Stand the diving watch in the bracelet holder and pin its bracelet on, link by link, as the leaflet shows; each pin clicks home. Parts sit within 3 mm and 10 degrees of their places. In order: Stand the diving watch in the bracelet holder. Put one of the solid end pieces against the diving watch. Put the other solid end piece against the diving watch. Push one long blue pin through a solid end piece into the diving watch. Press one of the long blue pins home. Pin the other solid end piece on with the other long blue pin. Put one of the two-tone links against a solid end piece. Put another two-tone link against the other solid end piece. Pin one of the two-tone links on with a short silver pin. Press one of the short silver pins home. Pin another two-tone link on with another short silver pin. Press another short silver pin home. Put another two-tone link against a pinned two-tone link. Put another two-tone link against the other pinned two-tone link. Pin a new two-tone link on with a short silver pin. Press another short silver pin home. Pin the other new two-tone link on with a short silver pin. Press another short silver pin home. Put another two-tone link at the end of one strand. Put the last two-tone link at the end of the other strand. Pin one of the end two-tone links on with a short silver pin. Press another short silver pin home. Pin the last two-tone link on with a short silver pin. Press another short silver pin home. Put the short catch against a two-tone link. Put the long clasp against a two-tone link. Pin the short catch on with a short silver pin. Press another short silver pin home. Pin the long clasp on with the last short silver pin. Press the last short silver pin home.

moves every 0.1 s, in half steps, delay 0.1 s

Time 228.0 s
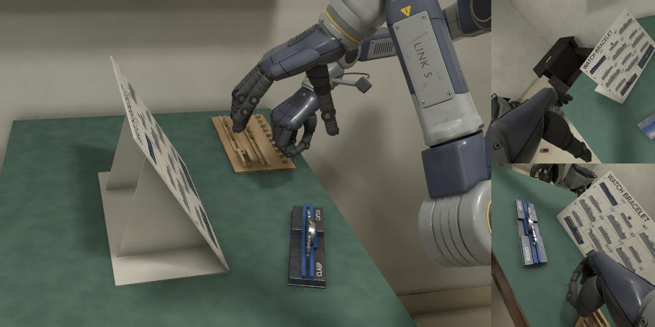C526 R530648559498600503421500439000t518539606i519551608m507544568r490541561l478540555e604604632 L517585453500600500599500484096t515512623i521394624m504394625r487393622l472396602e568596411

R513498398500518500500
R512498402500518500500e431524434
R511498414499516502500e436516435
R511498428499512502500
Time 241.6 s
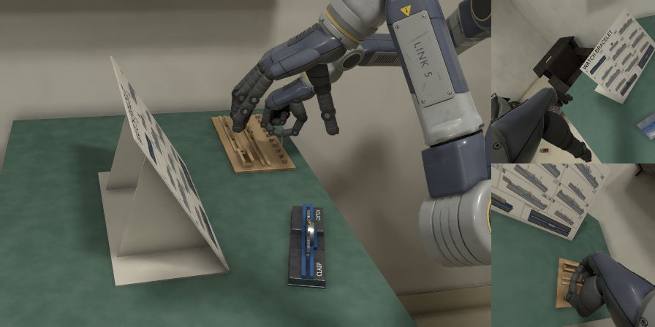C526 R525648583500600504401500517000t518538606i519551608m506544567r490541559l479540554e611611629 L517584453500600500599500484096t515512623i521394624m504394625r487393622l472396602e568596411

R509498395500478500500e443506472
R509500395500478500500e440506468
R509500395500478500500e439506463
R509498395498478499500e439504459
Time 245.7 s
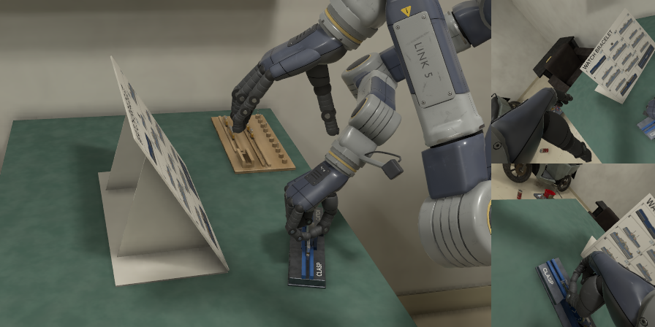C526 R533658498497600503410498457000t518538606i519551608m506544566r490541559l478540553e570614587 L517584453500600500599500484096t515512623i521394624m504394625r487393622l472396602e568596411

R502520501t501504498m500500499r500501499l500501499
R501518502i501495497m500500498r500501498
R503512503t501505498i501494497l500501498
R501502502t501504499i501495498l500500499
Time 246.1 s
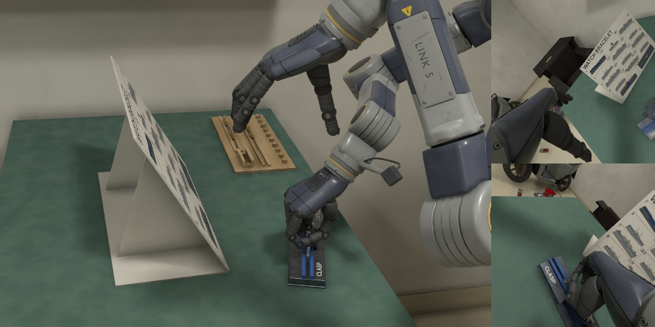C526 R533661498497600502410498457000t518538605i519551607m506544564r490542558l478541552e571615587 L517584453500600500599500484096t515512623i521394624m504394625r487393622l472396602e568596411

Rt500502499i500498499m500500501r500500501l500499500
Rt500499500i500501500l500500501
R504500501t500498500i500503500
Rt500496501i500504500
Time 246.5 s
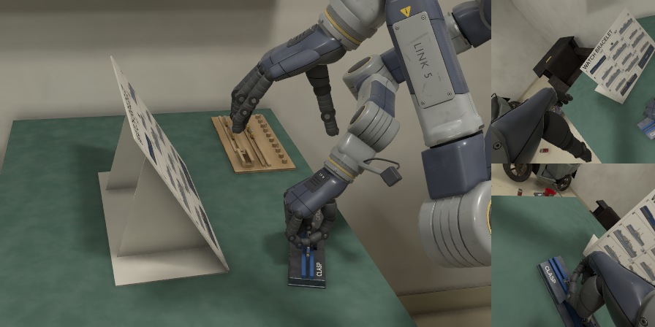C526 R533661498497600503410498457000t518537605i520551607m506544565r490542558l478541552e571615587 L517585453500600500599500484096t515512623i521394624m504394625r487393622l472396602e568596411

Rt500495501i499505500
Rt500498500
Rt500501499i499505500m500500501r500499501l501499501
R501496502i500503500
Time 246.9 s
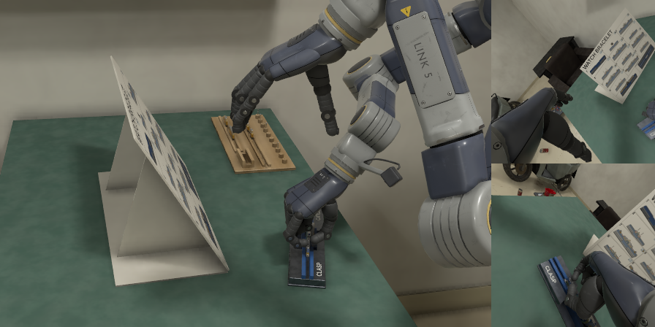C526 R533661498497600503410498457001t518534606i519556607m506544565r490542558l478541553e571615587 L517584453500600500599500484096t515512623i521394624m504394625r487393622l472396602e568596411

R501490502
R499486502t500500501i500502501m500499504r500500502l501499502
R492488498t500499501m500499505l500499504
R486492496m500500506r500500502
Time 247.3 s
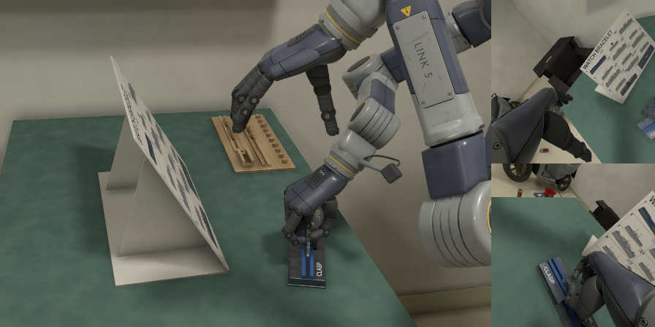C526 R532659498497600503410498457001t518535605i519559607m506544568r490541560l478540554e570614587 L517584453500600500599500484096t515512623i521394624m504394625r487393622l472396602e568596411

R488500497t500499501m500500505r500500502l500499504
R494508498r500500502l501500502
R498512499r500500502l501500502
R501514502r500500502
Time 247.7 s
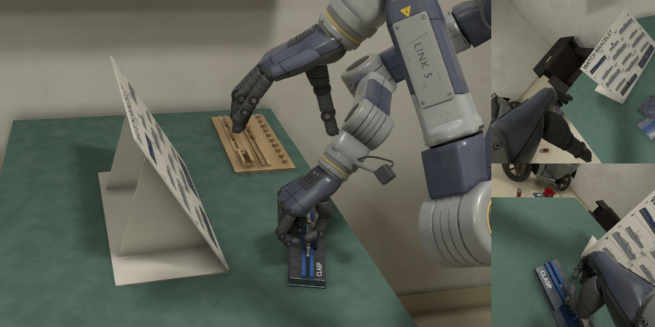C526 R530660497497600503410498457002t518534607i519560608m506543574r490541563l478539559e569614585 L517585453500600500599500484096t515512623i521394624m504394625r487393622l472396602e568596411

R503516503i499500500r500500502
R503516503
R501508502t500498502r500499501
R501500502t500497503r500499501
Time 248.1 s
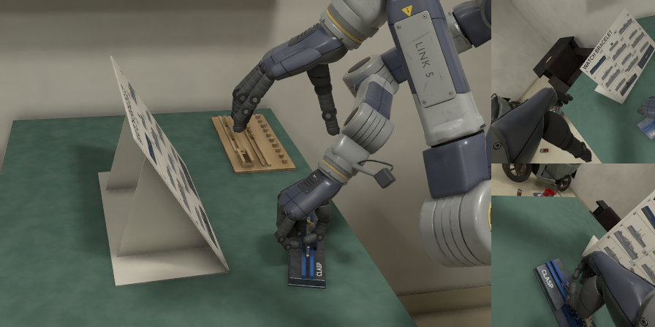C526 R530661497497600502410498457001t517536604i518560608m506543574r490541565l479539559e570615585 L517584453500600500599500484096t515512623i521394624m504394625r487393622l472396602e568596411

R501494502t500496504e492492500
R501490502
R501490502t500497502
Rt500499500
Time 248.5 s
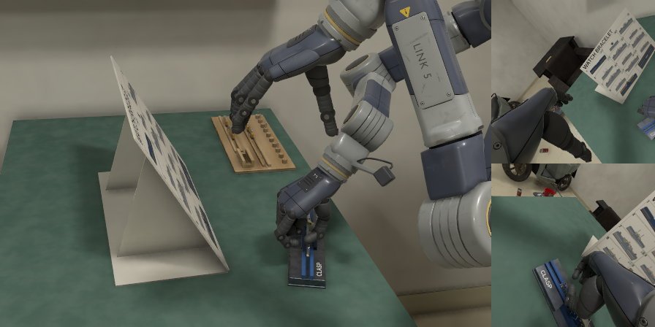C526 R530660497497600503410498457004t517532608i518560608m506543574r490540566l479539559e569613586 L517585453500600500599500484096t515512623i521394624m504394625r487393622l472396602e567596411

Rt500501499
hold
R502498501
R502490501t500501499
R504478501
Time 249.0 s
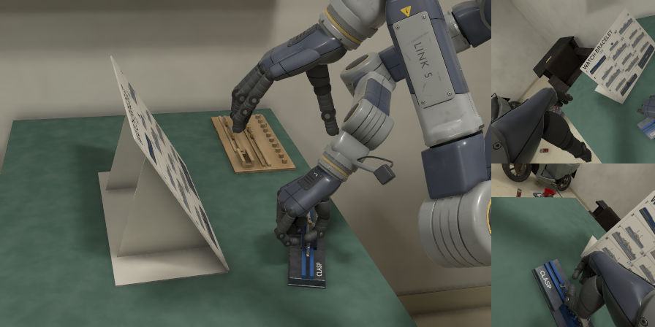C526 R530659497497600503410498457003t517533607i518560608m506543574r490540566l479539559e569613586 L517584453500600500599500484096t515512623i521394624m504394625r487393622l472396602e568596411

R504464501
R501454502
R501458502
R502472501
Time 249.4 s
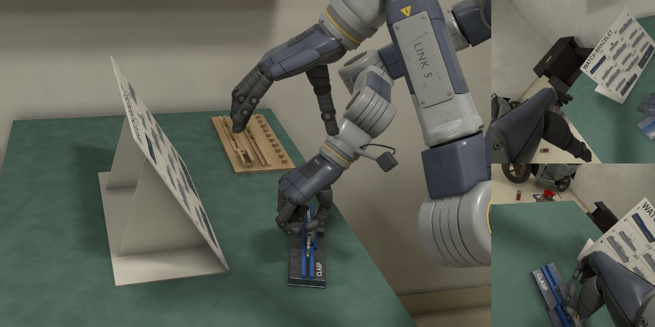C526 R530652497497600503410498457003t517534606i518560608m506543574r490540566l479539559e567611585 L517584453500600500599500484096t515512623i521394624m504394625r487393622l472396602e568596411

R502486501
hold
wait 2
Rt500496505i499505506
Rt500484514i497518515
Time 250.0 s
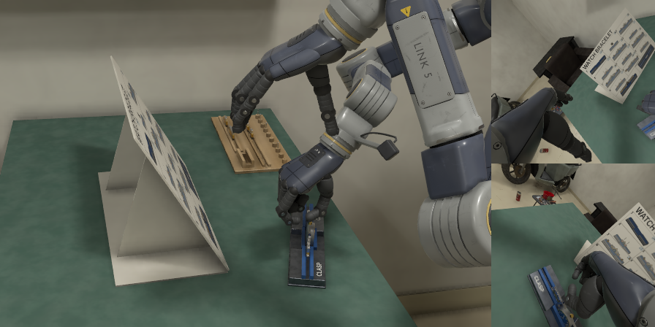C526 R530649497497600503410498457003t517534606i518560608m506543574r490540566l479539559e566610585 L517584453500600500599500484096t515512623i521394624m504394625r487393622l472396602e568596411

Rt501471518i496535516
Rt498461512i498536510
Rt499469504i500527501
Rt497482498
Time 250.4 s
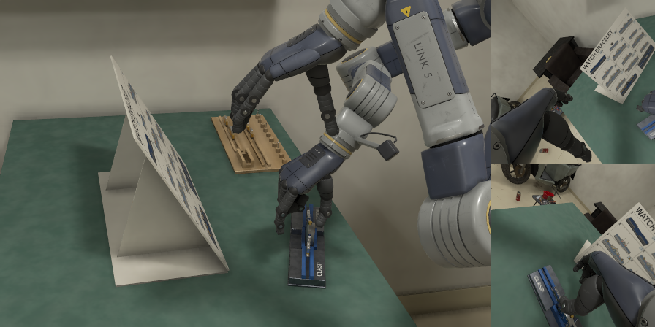C526 R530649497497600503410498457047t518506625i514593626m506543574r490540566l479539559e566610585 L517584453500600500599500484096t515512623i521394624m504394625r487393622l472396602e568596411

hold
hold
Rt500499500
hold
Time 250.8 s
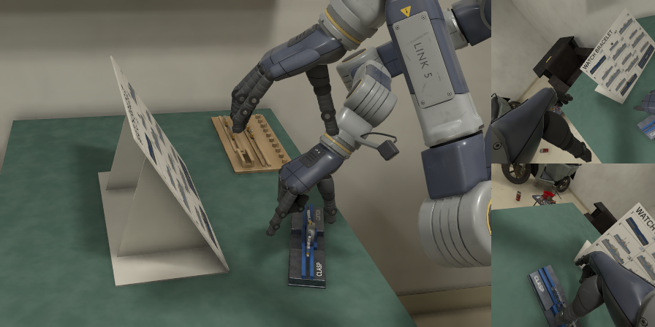C526 R530649497497600503410498457071t515488623i515605624m506543574r490540566l479539559e566610585 L517584453500600500599500484096t515512623i521394624m504394625r487393622l472396602e568596411

hold
hold
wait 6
R501498513t500506502i500488502
R499498527500502500500t500512502i500483502e503496521
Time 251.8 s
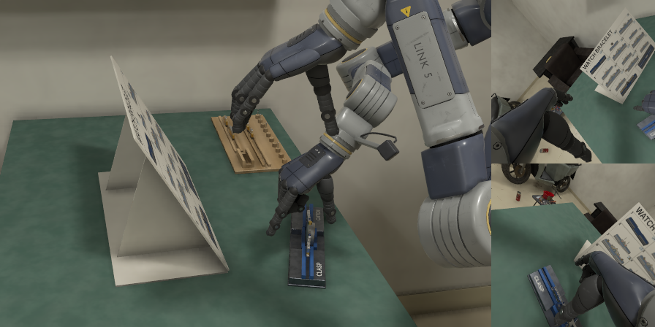C526 R530649497497600503410498457071t515488623i515605624m506543574r490540566l479539559e567610586 L517585453500600500599500484096t515512623i521394624m504394625r487393622l472396602e568596411

R496498547502502501500t500511501i500484501
R491498566502502501500t500511500i500489500
R487500588502504501500t499509499i500489500
R487500602502504501500t500510500i500488500e542500577
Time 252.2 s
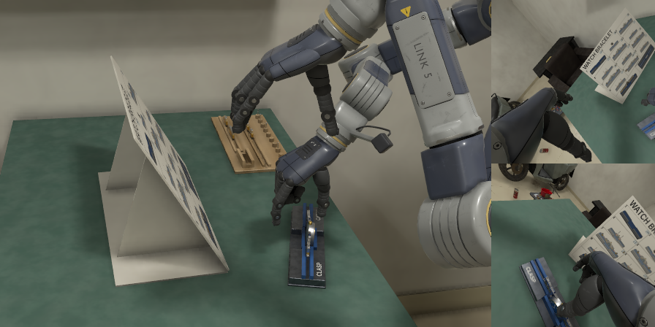C526 R528649507496600504409498459050t515500625i515587625m506543574r490540566l479539559e569610593 L517585453500600500599500484096t515512623i521394624m504394625r487393622l472396602e567596411

R486498606504504501500t500511500i500489500e543494578
R484498606504506501500t500511500i500488500e547492573
R484500606504506501500t500510500i500487500e550492567
R486500606504504501500t500509500i500492500e553490564
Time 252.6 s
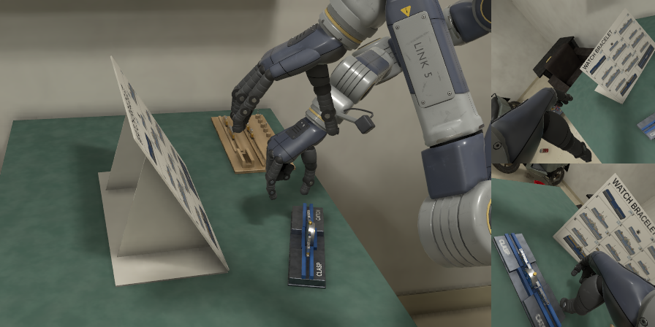C526 R524649529496600506407498462030t515513625i515573626m506543574r490540566l479539559e579610610 L517584453500600500599500484096t515512623i521394624m504394625r487393622l472396602e568596411

R486500608504504499500t500510500i500493500e554488560
R484498606502506499500t500511500e554484554
R484500606502506501500t500502499i500497499e554482547
R484500606504504501500t500504499i501494498m500500499r500500499l500500499e552480545
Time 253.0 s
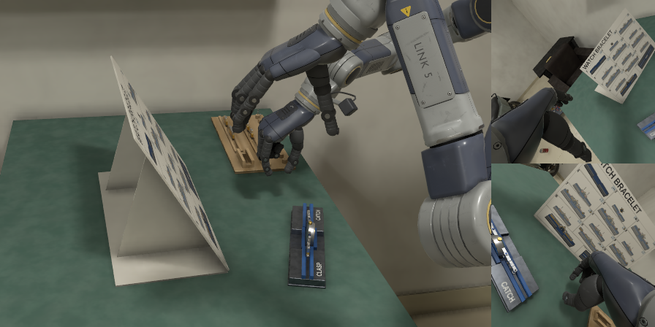C526 R520649555496600508406499466011t515526625i515563626m506543574r490540566l479539559e594606625 L517584453500600500599500484096t515512623i521394624m504394625r487393622l472396602e568596411

R484498606504504501500t500503500i500500499m500500501r500500501l501500500e548480538
R484498606504506501500i500502500l501500500e545480533
R484500606t500504500m500500501r500500501l500500501e542478528
R484500606502504501500i500497500m500500499l499500500e537478524
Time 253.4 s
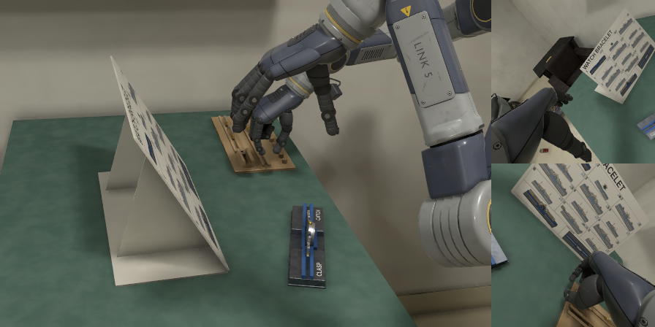C526 R517649575496599511405499469008t515529624i516561625m506543574r490540566l479539559e602603631 L517584453500600500599500484096t515512623i521394624m504394625r487393622l472396602e568596411

R484498606504506501500t500507498i501492498m500500497r500500497l500500498e532478521
R486498606504506501500t501511497i502488497e526480517
R484498606504506501500t500499501i500504501m500500501r500500501l501500500e521482514
R484500606i499508502r500500502e514484510
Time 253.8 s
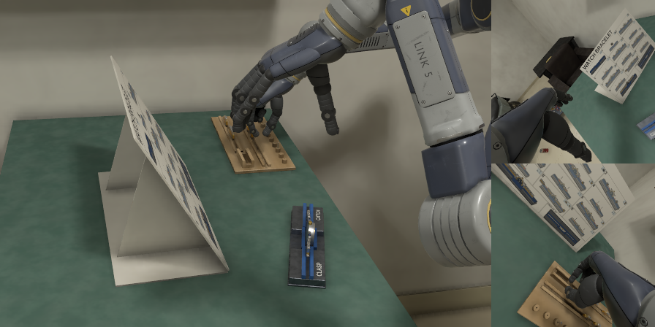C526 R513649599496599513404499472000t515536623i517555623m507544572r490540564l479539558e610598636 L517584453500600500599500484096t515512623i521394624m504394625r487393622l472396602e568596411

R485500604502504501500e508484508
R485500604504506501500l500500501e504486507
R486500600504506501500t500499500
R488504592504504501500
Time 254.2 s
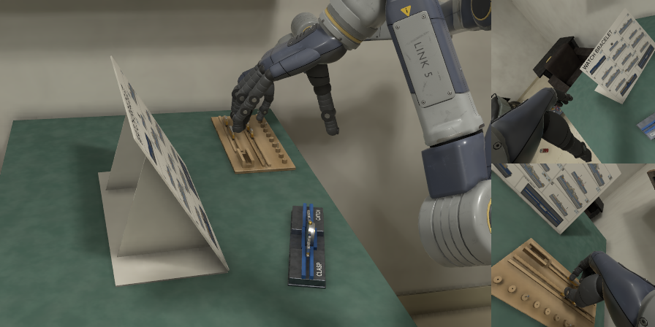C526 R509649622496599515403500476006t515532625i516562625m507544574r490540566l479539559e612595638 L517584453500600500599500484096t515512623i521394624m504394625r487393622l472396602e568596411

R491510572
R493516550502502501500
R498518524
R500518506
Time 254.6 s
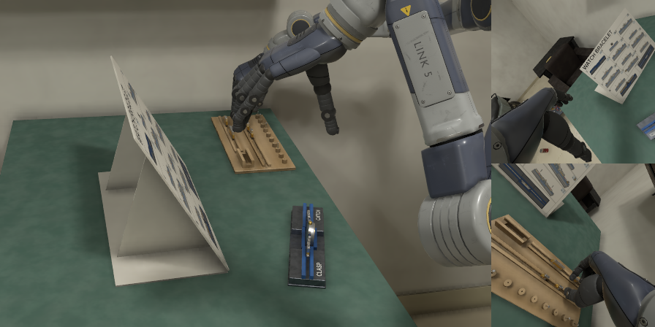C526 R507652639496599517402500478006t515531625i516562625m507544574r490540566l479539560e611596638 L517584453500600500599500484096t515512623i521394624m504394625r487393622l472396602e568596411

R502512501
hold
hold
hold
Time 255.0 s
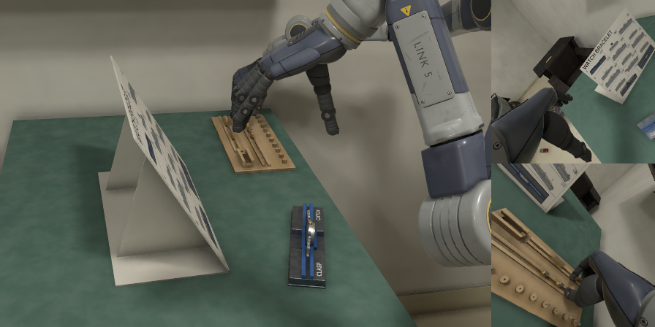C526 R507655639496598517402500478006t515531625i516562625m507544574r490540566l479539560e611597637 L517584453500600500599500484096t515512623i521394624m504394625r487393622l472396602e568596411

hold
hold
R501498496
hold
hold
R502498499
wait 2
R502506499
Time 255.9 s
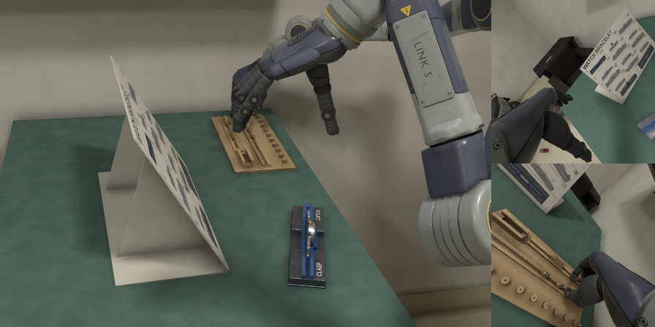C526 R507654639496598517402500478006t515531625i516562625m507544574r490540566l479539560e611597637 L517584453500600500599500484096t515512623i521394624m504394625r487393622l472396602e568596411

R502514499e496500499
R502522499
R502524499
R504524499
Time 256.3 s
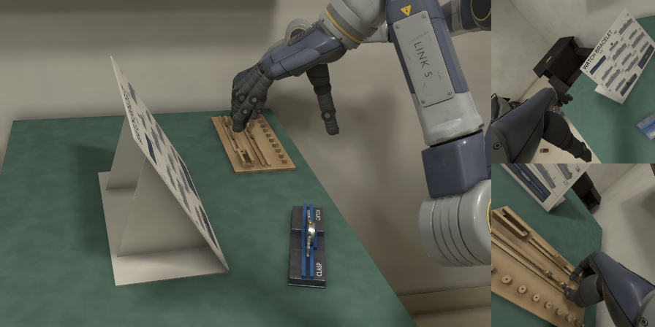C526 R507657639496598517402500478006t515531625i516562625m507544574r490540566l479539560e611597637 L517584453500600500599500484096t515512623i521394624m504394625r487393622l472396602e568596411

R502516501
R500508500
hold
R502498499
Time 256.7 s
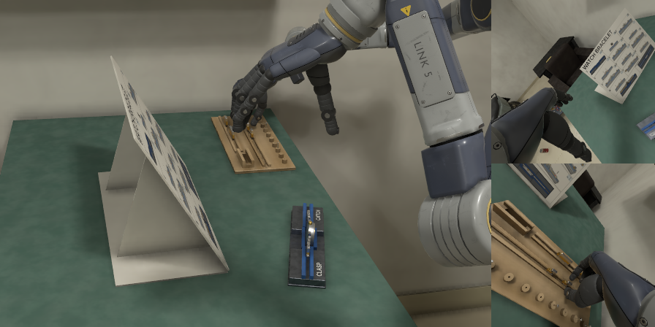C526 R507661639496598517402500478006t515531625i516562625m507544574r490540566l479539560e611599636 L517584453500600500599500484096t515512623i521394624m504394625r487393622l472396602e568596411

Rt500505500i500497500
Rt500506500i500496500
hold
Rt500505500i500496500
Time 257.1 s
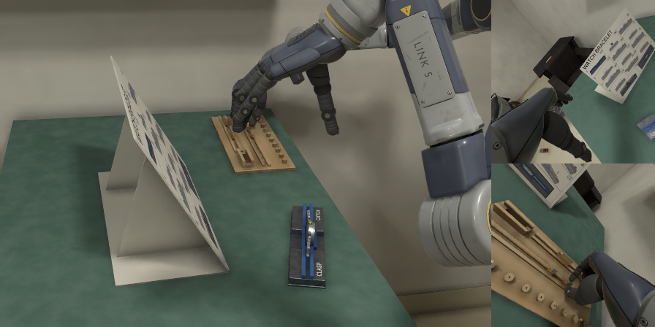C526 R507661639496598517402500478000t515536625i516559625m507544574r490540566l479539560e611599636 L517584453500600500599500484096t515512623i521394624m504394625r487393622l472396602e568596411

Rt500505500i501496501
Rt500505500i501496501
Ri501494500
Rt500505498i500495497m500500499r500500499l500500499
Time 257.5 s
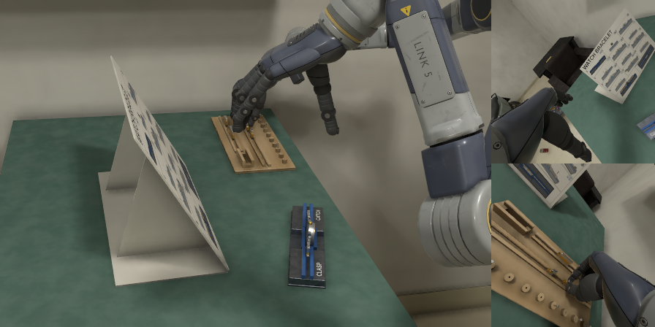C526 R507661639496598517402500478000t515539625i516557627m507544574r490540566l479539560e611599636 L517584453500600500599500484096t515512623i521394624m504394625r487393622l472396602e568596411

Rt501507497i501493496m500500497r500500497l500500497
Ri501494497
Rm500500497r500500497
Rm500500497r500500497l501501498
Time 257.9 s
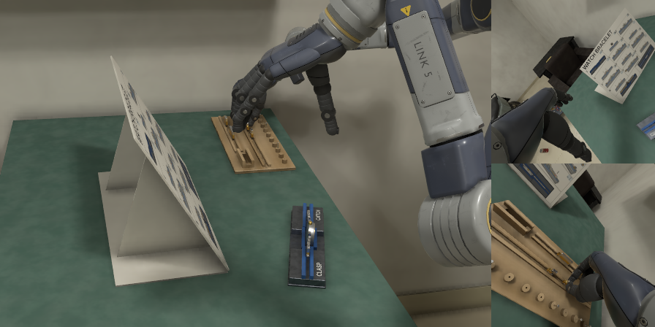C526 R507661639496598517402500478000t515540624i516556625m507544572r490540563l478539557e611599636 L517584453500600500599500484096t515512623i521394624m504394625r487393622l472396602e568596411

hold
Rm500500497r500501498l501501498
R502488499
R502474499
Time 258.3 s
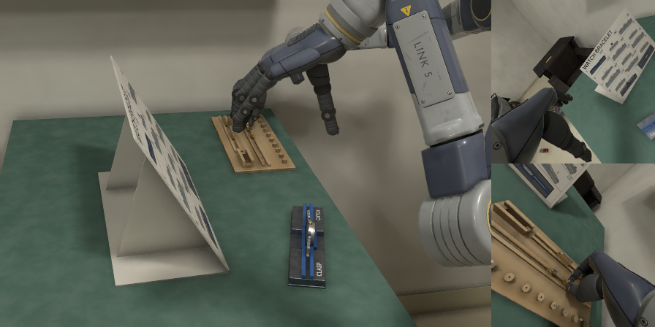C526 R507661639496598517402500478000t515540624i516556626m507544568r490541561l479540555e611599636 L517584453500600500599500484096t515512623i521394624m504394625r487393622l472396602e568596411

R505454491m500500498r500501498l500500499
R508440477500502500500e505470514
R515442450500504500500e509474513
R522456425500506500500e510484509
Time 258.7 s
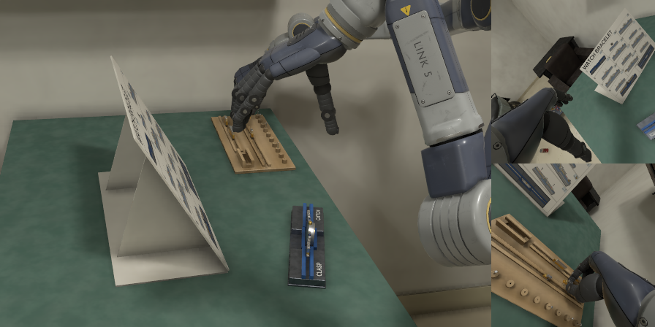C526 R508650633496598517402500480000t515540624i516556626m507544566r490542559l479540554e613594639 L517584453500600500599500484096t515512623i521394624m504394625r487393622l472396602e568596411

R527476406500508500500e506498502
R530488396500508500500e499508496
R531496392498508499500e490518491
R531500392498510499500e481522487
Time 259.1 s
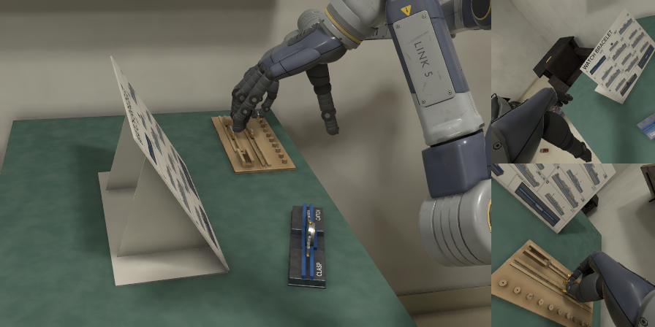C526 R514646614497598517401500485000t515540624i516556626m507544566r490542559l479540554e614595639 L517584453500600500599500484096t515512623i521394624m504394625r487393622l472396602e568596411

R531500392500510500500e472526482
R530498394500510500500e464526478
R530500394501508498500e455528474
R531500392501508498500e446526469
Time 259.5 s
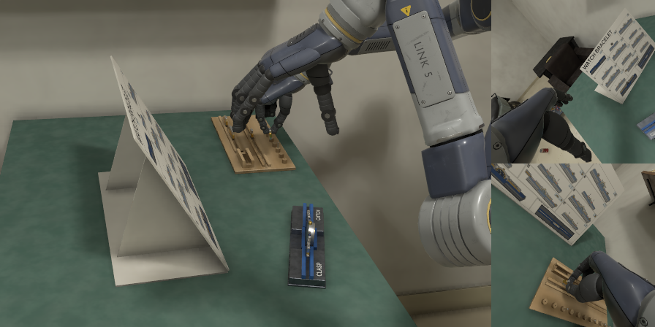C526 R520646591498598517400500492000t515540624i516556626m507544566r490542559l479540554e610600635 L517584453500600500599500484096t515512623i521394624m504394625r487393622l472396602e568596411

R531500392500510500500e439526463
R530500394500510500500e433526455
R530500394500508500500e430526446
R530498394500508500500e428524435
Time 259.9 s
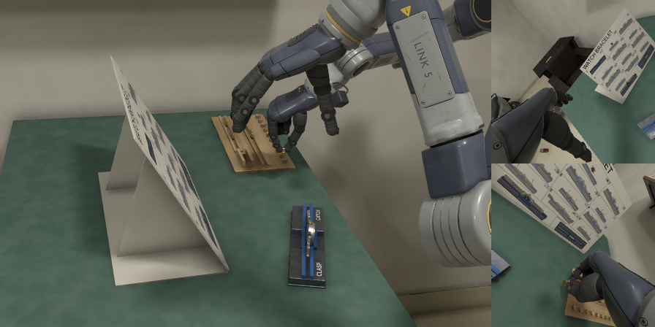C526 R527647568500598518400500499000t515540624i516556626m507544566r490542559l479540554e597606627 L517585453500600500599500484096t515512623i521394624m504394625r487393622l472396602e568596411

R530498394500508500500e426522427
R532502395500508500500e431520417
R531506401498508499500e440518416
R526512412500508500500
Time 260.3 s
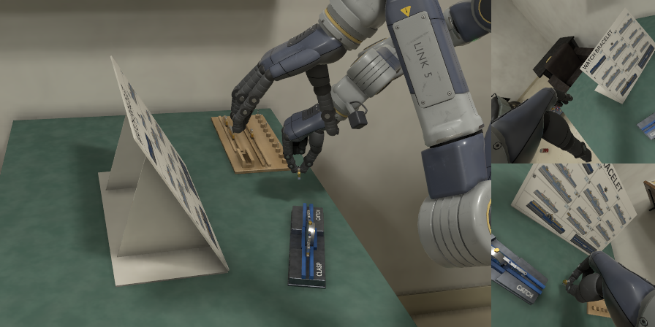C526 R533647545500598518400500505000t515540624i516556626m507544566r490542559l479540554e582611612 L517584453500600500599500484096t515512623i521394624m504394625r487393622l472396602e568596411

R521526437501506498500
R512536464
R506534485
R503526497
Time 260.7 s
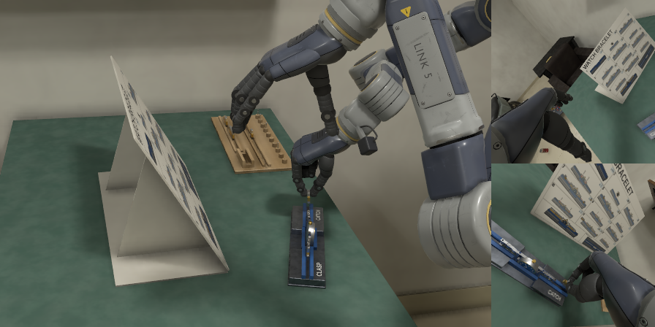C526 R536653533502598518400501509000t515540624i516556626m507544566r490542559l479540554e575615598 L517585453500600500599500484096t515512623i521394624m504394625r487393622l472396602e568596411

R504514501
hold
R501500502
hold
R501500502499500502500
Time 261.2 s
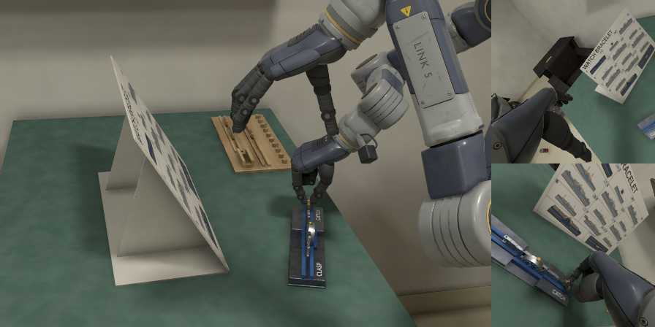C526 R536656532502598518400500509000t515540624i516556626m507544566r490542559l479540554e577616598 L517584453500600500599500484096t515512623i521394624m504394625r487393622l472396602e568596411

R502500501499502504500
R504500499497502505500t501505499
R504502499496502507500
R504504499495504509500
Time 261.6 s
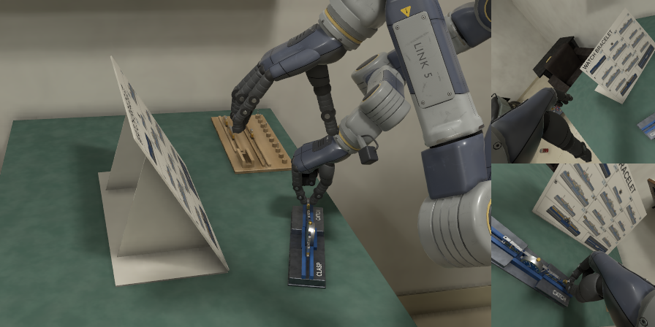C526 R536656532500599517400498509000t515540624i516556626m507544566r490542559l479540554e577617598 L517585453500600500599500484096t515512623i521394624m504394625r487393622l472396602e568596411

R505504497495504509500i501495498m500500501r499500500
R505504497495504509500e503500503
R504510499
R502516501
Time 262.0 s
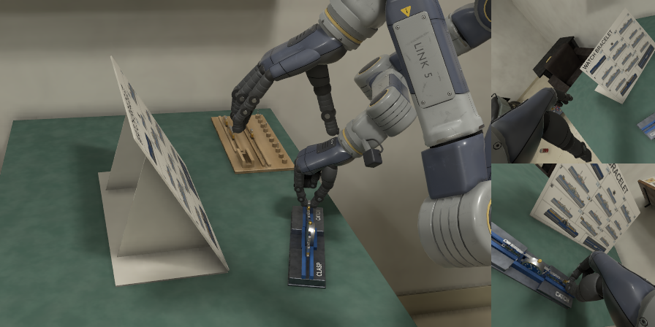C526 R537657531493599513401492513000t516540625i517556625m507544567r490541559l479540554e579618599 L517584453500600500599500484096t515512623i521394624m504394625r487393622l472396602e568596411

R502514499499500502500
R501508496
R502502494
R502500492
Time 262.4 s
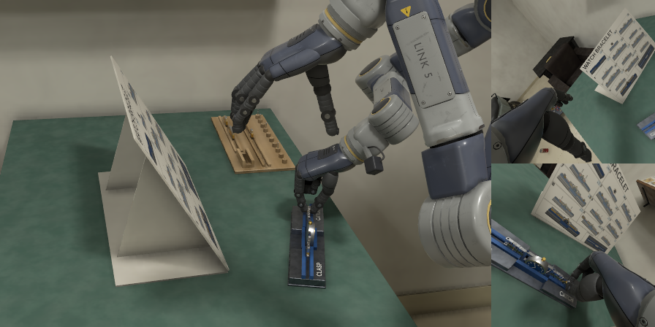C526 R537660531492599513401491513000t515540625i517556625m507544567r490541559l479540554e579619598 L517585453500600500599500484096t515512623i521394624m504394625r487393622l472396602e568596411

R502500494
Rt501504499i500496499
Rt500501500i500499500
Rt500499500i500501500
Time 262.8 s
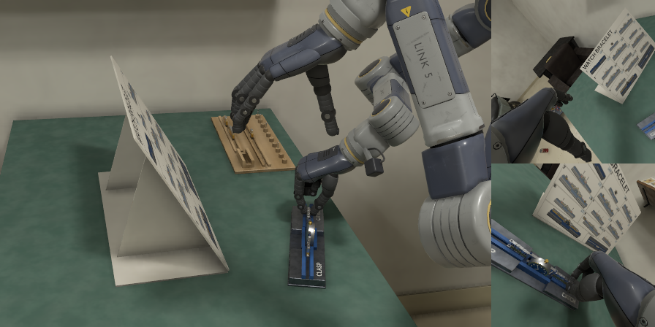C526 R537660529492599513401491513000t515540625i516556625m507544567r490541559l479540554e579619597 L517585453500600500599500484096t515512623i521394624m504394625r487393622l472396602e568596411

Rt500498500i500502500
Rt500496500i500503500
Rt500495500i499504500
Rt500493500i499505500m500500502r500500502l500500502
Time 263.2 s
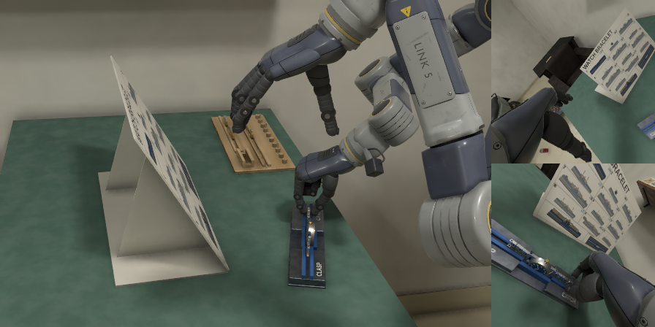C526 R537660529492599513401491513000t515538625i516558626m507544567r490541559l479540554e579619597 L517585453500600500599500484096t515512623i521394624m504394625r487393622l472396602e568596411

Ri499503500m500500505r500500503l500498503
Rm500500505r500500504l501498503
Rm500499504l501499503
Rm499500502r500500502
